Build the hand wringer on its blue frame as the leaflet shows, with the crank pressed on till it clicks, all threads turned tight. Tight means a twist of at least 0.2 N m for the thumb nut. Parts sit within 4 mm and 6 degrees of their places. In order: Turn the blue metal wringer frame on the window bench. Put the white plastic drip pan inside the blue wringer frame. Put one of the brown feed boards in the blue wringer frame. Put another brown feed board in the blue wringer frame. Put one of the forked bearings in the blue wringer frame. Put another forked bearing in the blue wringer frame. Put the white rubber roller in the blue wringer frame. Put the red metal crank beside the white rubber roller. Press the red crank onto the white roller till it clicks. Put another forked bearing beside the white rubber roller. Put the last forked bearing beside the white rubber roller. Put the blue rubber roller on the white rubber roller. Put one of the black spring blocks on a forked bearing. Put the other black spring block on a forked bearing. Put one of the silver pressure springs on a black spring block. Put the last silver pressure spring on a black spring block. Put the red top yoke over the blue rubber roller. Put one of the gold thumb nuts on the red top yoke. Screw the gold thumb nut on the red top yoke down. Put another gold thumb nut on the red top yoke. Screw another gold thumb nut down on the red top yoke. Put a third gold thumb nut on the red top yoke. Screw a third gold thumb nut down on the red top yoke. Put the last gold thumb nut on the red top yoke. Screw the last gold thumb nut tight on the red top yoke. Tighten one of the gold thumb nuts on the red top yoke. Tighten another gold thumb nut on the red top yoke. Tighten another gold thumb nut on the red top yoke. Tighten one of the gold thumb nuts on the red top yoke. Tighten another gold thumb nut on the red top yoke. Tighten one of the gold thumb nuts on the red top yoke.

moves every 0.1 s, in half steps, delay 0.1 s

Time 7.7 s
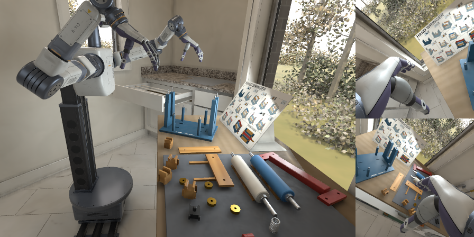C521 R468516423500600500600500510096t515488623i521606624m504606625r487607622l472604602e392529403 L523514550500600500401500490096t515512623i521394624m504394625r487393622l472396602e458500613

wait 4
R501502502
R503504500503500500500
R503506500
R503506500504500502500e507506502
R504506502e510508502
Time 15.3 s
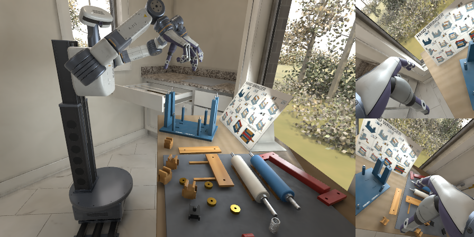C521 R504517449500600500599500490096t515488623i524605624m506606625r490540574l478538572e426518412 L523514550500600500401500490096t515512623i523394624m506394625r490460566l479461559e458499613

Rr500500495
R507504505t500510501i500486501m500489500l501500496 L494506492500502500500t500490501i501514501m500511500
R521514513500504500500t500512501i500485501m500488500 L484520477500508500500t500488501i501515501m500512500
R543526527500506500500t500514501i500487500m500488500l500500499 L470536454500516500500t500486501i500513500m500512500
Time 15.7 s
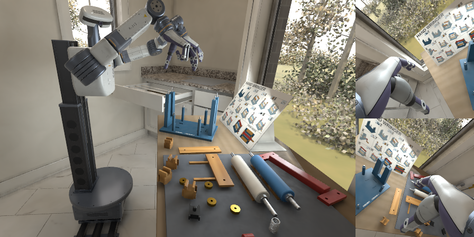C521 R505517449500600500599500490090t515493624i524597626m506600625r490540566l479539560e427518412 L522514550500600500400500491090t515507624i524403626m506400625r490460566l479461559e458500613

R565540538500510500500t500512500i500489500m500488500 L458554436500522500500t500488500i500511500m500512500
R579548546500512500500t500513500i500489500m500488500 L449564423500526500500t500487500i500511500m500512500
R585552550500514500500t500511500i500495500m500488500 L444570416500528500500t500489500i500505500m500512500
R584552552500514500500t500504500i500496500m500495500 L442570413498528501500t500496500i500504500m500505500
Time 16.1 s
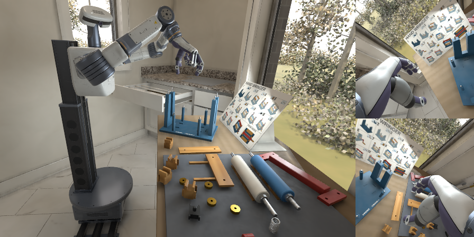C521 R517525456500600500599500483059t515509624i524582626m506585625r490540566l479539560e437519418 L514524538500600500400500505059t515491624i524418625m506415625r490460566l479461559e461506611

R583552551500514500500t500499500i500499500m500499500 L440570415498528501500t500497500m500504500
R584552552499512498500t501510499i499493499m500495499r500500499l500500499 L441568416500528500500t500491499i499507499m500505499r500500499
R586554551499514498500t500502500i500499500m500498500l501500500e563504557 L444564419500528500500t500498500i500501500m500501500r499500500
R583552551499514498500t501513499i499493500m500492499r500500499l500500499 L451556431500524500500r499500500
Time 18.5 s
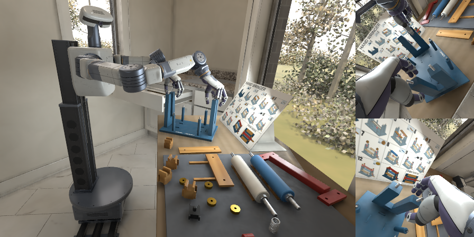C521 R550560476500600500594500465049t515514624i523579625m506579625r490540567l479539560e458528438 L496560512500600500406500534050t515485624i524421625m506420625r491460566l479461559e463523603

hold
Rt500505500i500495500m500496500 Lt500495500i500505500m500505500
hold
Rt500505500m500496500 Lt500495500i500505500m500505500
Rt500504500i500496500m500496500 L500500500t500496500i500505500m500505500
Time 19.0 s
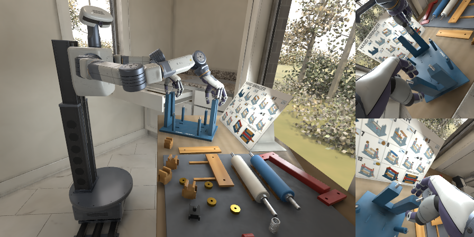C521 R550560476500600500594500465042t515518624i523575625m506576625r490540567l479539560e458528438 L496560512500600500406500534042t515481625i524425626m506425625r491460566l479461559e463523603

Rt500504500i500496500m500496500 Lt500496500i500505500m501505500
Ri500496500m500496500 Lt500496500i500505500m501505500
Rt500504500i500496500m500496500 Lt500496500i500506500m500505500
Rt500504500i500496500m500496500 Lt500495500i500506500m500505500
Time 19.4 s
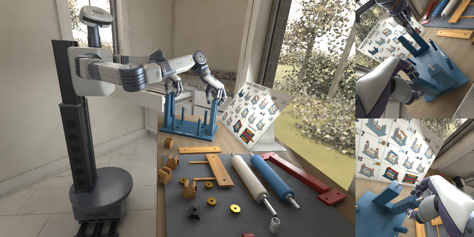C521 R550560476500600500594500465033t515522624i523570625m506571625r490540567l479539560e458528438 L496560512500600500406500534031t515477625i524431626m507431625r491460566l479461559e463523603

Rt500504500i500496500m500496500 Lt500495500i500506500m500505500
Rt500504500i500496500m500496500 Lt500495500i500506500m500505500
Rt500504500i500496500m500496500 Lt500495500i500506500m500505500
Rt500504500i500496500m500496500 Lt500495500i500502500m500505500
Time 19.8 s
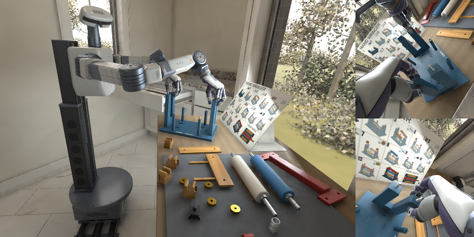C521 R550560476500600500594500465023t515527624i523565625m506566625r490540567l479539560e458528438 L496560512500600500406500534019t515471625i524438626m506437625r491460566l479461559e463523603

Rt500504500i500496500m500496500 Lt499500500m500503500
Rt500504500i500501500m500496500 Lt501485495i498509497m499506497r499500499l500500499
Rt500502500i500501500m500501500 Lt503471488i497516494m499513493r499500497l500500497
Rt501513496i499493498m500494497r500500498l500500498 Lt505461481i496521491m499518490
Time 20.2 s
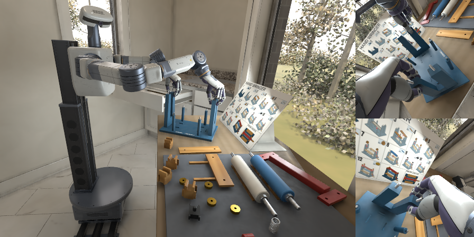C521 R550560476500600500594500465018t515530625i524564625m506563626r490540567l479539560e458528438 L496560512500600500406500534016t515470624i524439626m506439625r490460566l479461559e463523603

Rt503527489i498485495m500487494r500500497 Lt505463482r500500497l501500497
Rt504536482i497480492m499481491r500500497l501500497 Lt505463482i497522491m498518491r500500497
Rr500500497 Ll501499498
Ri497481493r500500497l501501497 Lr500500497l500500498
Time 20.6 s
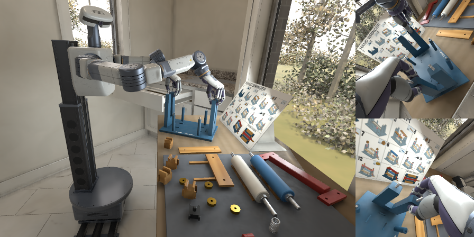C521 R550560476500600500594500465014t515533624i523562625m506562625r490540564l479539558e458528438 L496560512500600500406500534014t515468624i522440626m504439625r490460562l479461555e463524603

R499498498m500482491r500500497
R499498496500502500500r500500497l500500498 L501500504500502500500t505463482i498521491m503518491r500499497l500500498
R496498493500506500500r500500497l500500498 L504500507500504500500
R492498491500510500500 L506500511500508500500
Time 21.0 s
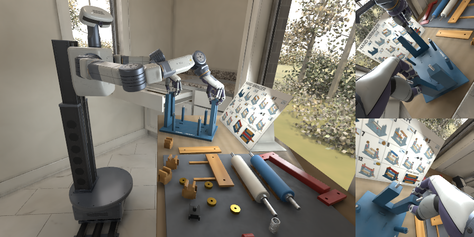C521 R550560476500600500594500465014t515533624i522562625m507562625r490540560l479540555e458528438 L496560512500600500406500535014t516468624i522440626m505440625r490460559l479460553e463524604

R489498486500514500500r500501498l500501498 L507500512503512500500t503463482r500499498l500499499
R483498480500518500500 L510500518502516499500
R478498474500522503500 L513500523502518499500
R472500469500524503500t503533483r500501498l500501498 L518500529502520499500t498462482m497516492r500499499l500499499
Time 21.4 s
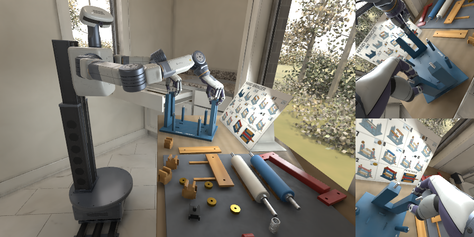C521 R549560475502600501591499458014t518535623i522563626m509564625r490541558l478541552e458528438 L497560513500600499410500544013t521469624i522440626m508441625r490459557l478459552e463524607

R468500467500526503500 L523500531502522499500t498462481
R466500471498528501500t502532484i497475491m497480491r499501499 L524500532502522499500
R473502473497528503500i496467488m499497500r499502499 L530500530500522500500m501506497r499499499e497502534
R480502485500524503500t501513494i499481493m500498501 L535500530500522500500
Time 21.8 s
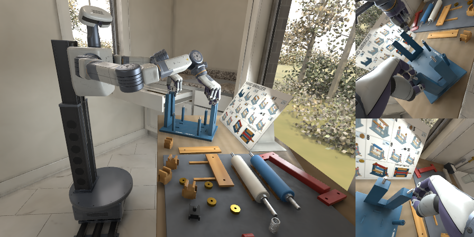C521 R543560469501600501582499443000t518554616i521559625m506546617r490542556l478542551e456528435 L498560515500600500418500557004t527466624i522438626m505456617r490458556l478458551e463526612

R484504490500524503500t501514492i499481492m500497500 L539500535500520500500m500499501
R485504491498522501500t497487508i502497500m501507507r500498510l501497509 L541500531500518497500t492465483r500499500
R487504490498520501500t497488508i500496501m501506507 L537500524500516497500t493463482i498523491m500502500
R490502490t497490507i501495500m500505506 L512502505500514500500t498479489m500503499
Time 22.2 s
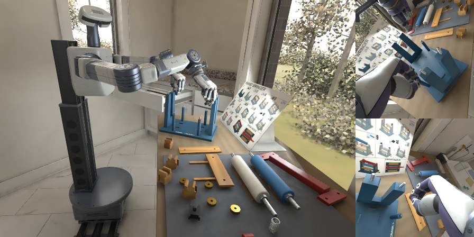C521 R539560467501600500573499432000t518551619i523558626m506547621r490541561l479539555e455529434 L504560521500600500426500567000t523451618i521444624m505456618r490457556l478458551e462527616

R489498493t497495503i500492499 Lt492509506i502503500m501493507r500503510l501503509
Rt498498500i499495498m500500501 Lt493509506i502504500m501492508
Rt498501499i499495498r500500498l500501498 Lt493506504i501505500
Rr500500497l501500497 Lt497501501i500505500r500500503
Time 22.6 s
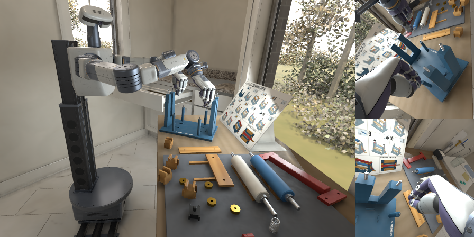C521 R538560466500600500571500429000t517545623i524555626m506548624r490541566l479539560e455529434 L504560521500600500429500570000t517457624i524445626m506451624r490460565l479461559e462527616

Rt498501500m500501500l501500497 Lt498497499i499501499m500501499r500500501
Rr500500497l500501498 Lt498505501i501491501m500502498
Lt498520503i499475503m499511481
Rl500501499 Lt498543501i495460501m499511463
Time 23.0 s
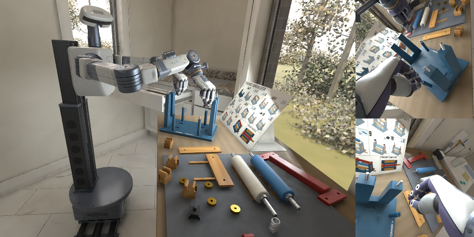C521 R538560466500600500571500429000t517546623i524555626m506548624r490541562l479540556e455529434 L505560521500600500429500570000t516460625i524442626m506452623r490460566l479461560e462527616

Lt498544499i492464499m500503457
Lt500533496i493473495m501495470
Ri499496499 Lt501518496i496485496
Lt501508498
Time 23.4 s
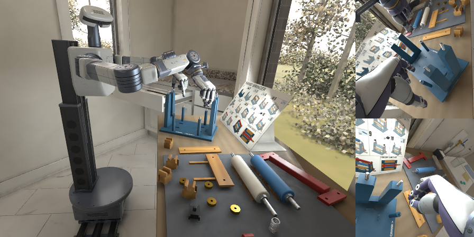C521 R538560466500600500571500429000t517546623i524555626m506548624r490541561l479540555e455529434 L505560521500600500429500570063t514507624i516399625m506458576r490460566l479461560e462527616

hold
R500500500
Rt498499499i499497499
Rt498491502i501507502m499498497
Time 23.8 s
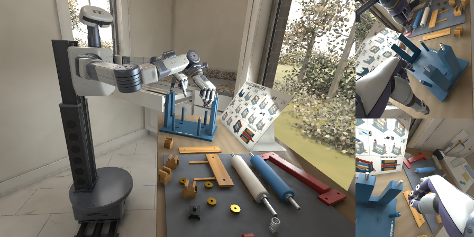C521 R538560466500600500571500429000t517546623i524555626m506548624r490541561l479540555e455529434 L505560521500600500429500570072t515512623i516394624m506457574r490460566l479461560e462527616

Rt499479504i499524503m498491482r500500501
Rt498461504i494541500m499492465r500500502l500500501
Rt498457500i494540497m499499459r500500504l500500502
Rt500467497i493526495m501504473r500499504
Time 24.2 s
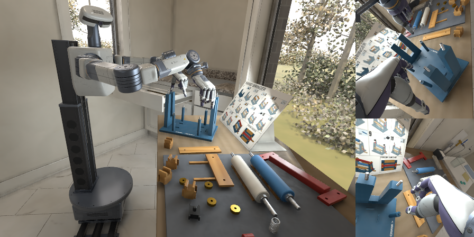C521 R538560466500600500571500429041t515510628i520594628m504539588r490541563l478540556e455529434 L505560521500600500429500570072t515512623i516394624m506457574r490460566l479461560e462527616

Rt500477495i495512496m502503489r500500502l500500502
Rt500488497m502501496r500500501
Rm501501497r500500501
hold
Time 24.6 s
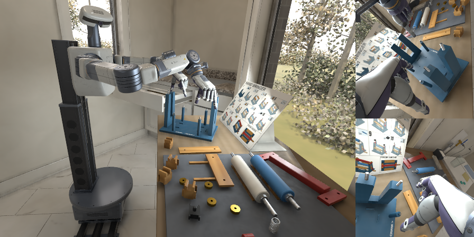C521 R538560466500600500571500429070t515488623i515603625m506543575r490540566l478540558e455529434 L505560521500600500429500570072t515512623i516394624m506457574r490460566l479461560e462527616

Rm500501499l501499501
R500492500t500508502i500492501 L500492500t500492501i499508502
R500470500t500512502i500488501 L500470500t500489502i499512502
R501442502t500514501i500490500 L500442500t500485501i500512501
R500418503500494500500t500511500 L498418504500494500500t500488500i500512500
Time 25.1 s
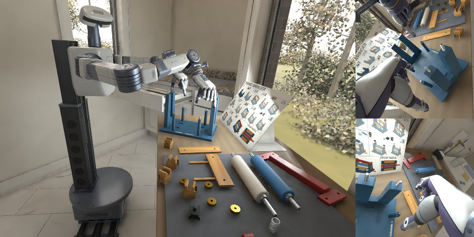C521 R538557466500600500571500429056t515497625i515592627m506544574r490540566l479539559e455527434 L505557521500600500429500570058t515503625i515404626m506457574r490460566l479461560e462525616

R499414508502486499500t500509499i500493499 L498414507498486501500t500490500i500511500
R497440515503474497500t500510500i500489500 L497440515497474503500t500489500i500512500
R498472523505464496500t500511500i500488500 L497472521495466504500t500488500i500511500
R498494525506460498500t500506500i500494500 L497494528495460504500t500490500i500505500e496482517
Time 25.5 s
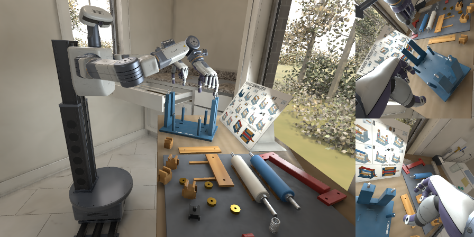C521 R538543468501600501578500438038t515510625i515582626m506544574r490540566l479539559e455523434 L504543523499600499421500562036t515489625i515419626m506457574r490460566l479461560e462518616

R499498527506458498500t500511499i500490499m500500498r500500498l500500499 L497498528494458502500t500498500i500505500
R499496527506458498500t500502500i500497500m500500499r500500499l500500501 L497496528496456501500t500499500
R499496527506456498500t500502500m500500501r500501500l500500501e483500483 L495496525496456501500t500497499i500507499
R499496527506458498500t501509499i501490499m500499500r500501500l501500500 L496496527497458503500t500499500i500501500
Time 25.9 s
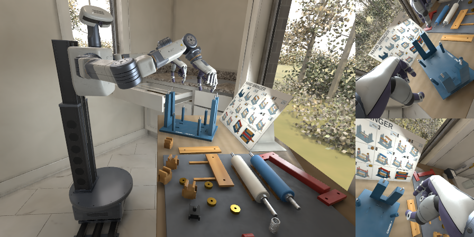C521 R537543473502600505592501461026t515518624i515574625m506544573r490540565l479539559e453524431 L504543528499600495408501538027t515483625i515425626m506457574r490460566l479461560e461515619

R499496524506458498500t499500500i499500500m500500501r500500501l500500499 L496498527494458502500t500499500
R499496527506458498500t499499500i499502500l500499500 L497496528494458502500
R499496527507456499500l500500501 L494496528496458501500
R499496527506458501500t500499500 L494496528496458501500
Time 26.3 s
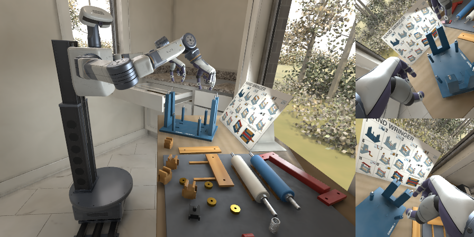C521 R537542479501600509599500489024t515519624i515573625m506543574r490540566l479539559e451525429 L503542533499600490401500511026t515482625i515425626m506457574r490460566l479461560e460514620

R500496526506458501500i500501500 L495496525494458499500e499486498
R500496526506458501500 L495496525494456499500e499488498
R500498526506458501500 L496496527494458499500e497480500
R499496527506456501500 L493498526494458499500e494468499
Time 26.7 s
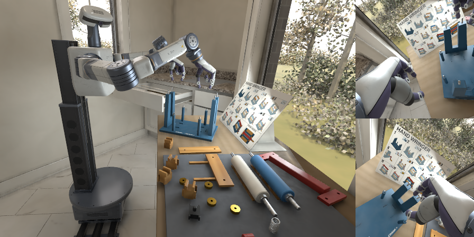C521 R537541483497599512599501516025t515519624i515575625m506543575r490540566l479539560e452526430 L502541538503599487401501483026t515481625i515425626m506457574r490460566l479461560e460512620

R500496528507458502500 L496496527496458498500e491458502
R500496528507458502500 L493496526496456498500e489450499
R500496526507458502500 L494496528496458498500e485442497
R500496526504456502500 L495496525496458498500e486448496
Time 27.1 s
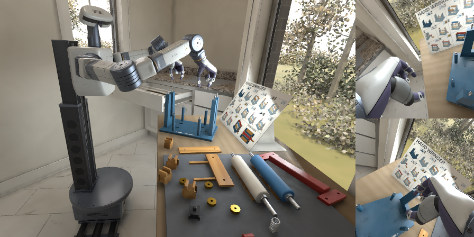C521 R537541489492599515590501543025t515519624i515575625m506543575r490540566l479539560e455527434 L501541543508599485410501456026t515481625i515425626m506457574r490460566l479461560e458503620

R500496526505458503500 L495496525496458498500e486452493
R500496528505460503500 L493496524496460498500e487454490
R500498526505464503500 L495496522496464498500e485456491
R500498518504472502500 L497496518496472498500e488466492
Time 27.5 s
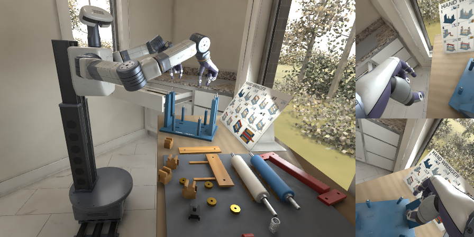C521 R537540494486598515575501566025t515519624i515575625m506543575r490540566l479539560e459526440 L500540548514598485425500434026t515481625i515425626m506457574r490460566l479461560e455494619

R500498510501480502500 L497498513497480500500e491476495
hold
R500500503 L498500501500496500500
L500500500
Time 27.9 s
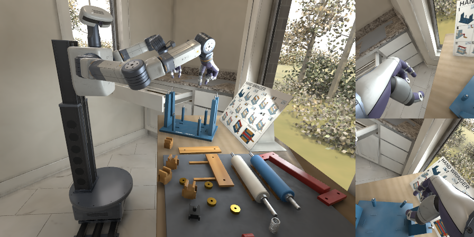C521 R537540496483598514567500574025t515519624i515575625m506543575r490540566l479539560e461526442 L500540550516598485433499426026t515481625i515425626m506457574r490460566l479461560e454491618

hold
hold
B500496502
B500488508
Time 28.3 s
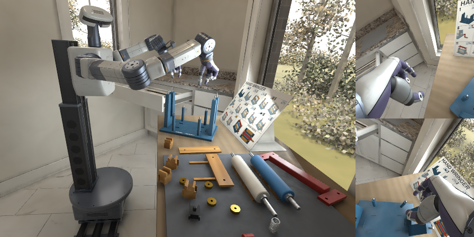C521 R537540496483598514567501574025t515519624i515575625m506543575r490540566l479539560e461526442 L500540550516598485433500425026t515481625i515425626m506457574r490460566l479461560e454491618

B500477515
B500466522
B499455528
B498447534
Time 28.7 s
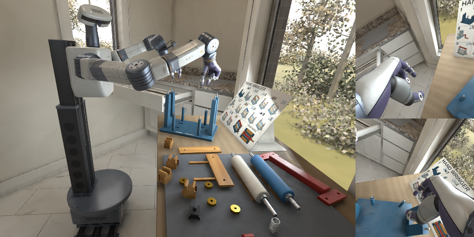C521 R540540493483598513563501578025t515519624i515575625m506543575r490540566l479539560e468526435 L501540545517598486438500422026t515481625i515425626m506457574r490460566l479461560e451491610

B496440539
B494435543
B492432544
B490430545
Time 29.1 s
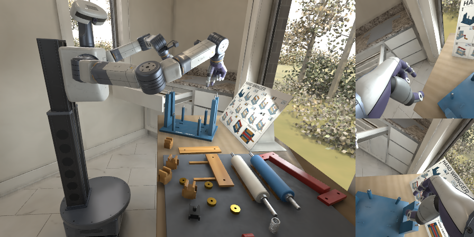C521 R546540488481598511553501585025t515519624i515575625m506543575r490540566l479539560e481526421 L500540534518598488448500415026t515481625i515425626m506457574r490460566l479461560e443491593

R502500499 B488431544
B486435543
B485441539
B485447536
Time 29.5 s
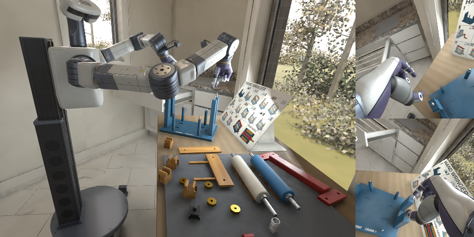C521 R550540481480598509542500591025t515519624i515575625m506543575r490540566l479539560e494526408 L499540522520598491458500409026t515481625i515425626m506457574r490460566l479461560e435491574

B486455531
B488465524
B491475517
B495486510
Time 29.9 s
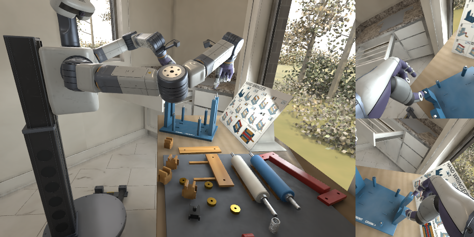C521 R550540477479598507535500594025t515519624i515575625m506543575r490540566l479539560e500526401 L496539514520598492465500406026t515481625i515425626m506457574r490460566l479461560e429491562

hold
hold
hold
hold
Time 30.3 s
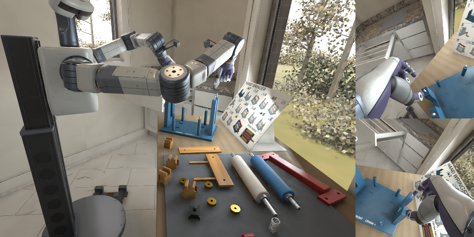C521 R550540479479598507534501594025t515519624i515575625m506543575r490540566l479539560e501526400 L496540515520598492466500406026t515481625i515425626m506457574r490460566l479461560e428491561

hold
hold
hold
hold
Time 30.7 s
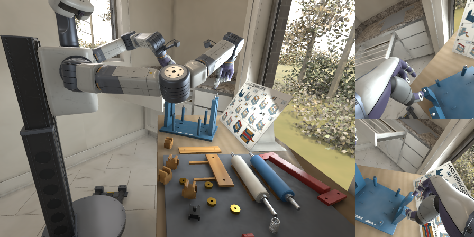C521 R550540478479598507534500594025t515519624i515575625m506543575r490540566l479539560e501526400 L496540514520598492466500406026t515481625i515425626m506457574r490460566l479461560e428491561

R499518496 L499518496
R500536490 L500536490
R501552486 L500552487
R503554487 L501554489
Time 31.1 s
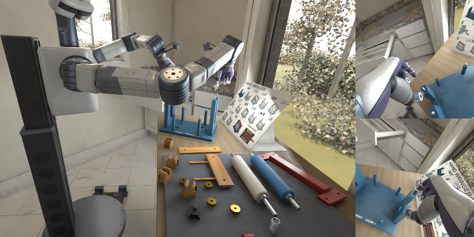C521 R550545477479598507534501594025t515519624i515575625m506543575r490540566l479539560e500529398 L496545513520598492466500406026t515481625i515425626m506457574r490460566l479461560e430494560

R502550493 L501550494
R500544497 L499544498
R500538500 L500538500
R499538498 L499538498e506514501
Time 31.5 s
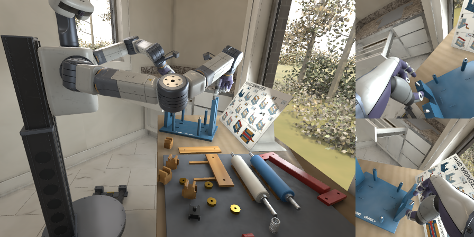C521 R551554476479598507534501594025t515519624i515575625m506543575r490540566l479539560e499534396 L496554512520598492466500406026t515481625i515425626m506457574r490460566l479461560e432498561

R499536498 L500536500e506512498
R500532500 L500532500
R498520501 L500520500
hold
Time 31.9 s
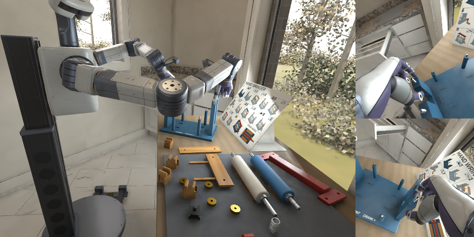C521 R550560476479598507534501594025t515519624i515575625m506543575r490540566l479539560e499536395 L496560512520598492466500406026t515481625i515425626m506457574r490460566l479461560e433501560

hold
hold
Rt500506500i500494500 Lt500494500i500507500
Ri501494499r500500499l500500499 Lt500494499i500506499
Rt502525494i503476494m500500497r500500497l500500498 Lt502475493i503525493m500500498r500499498l500499498
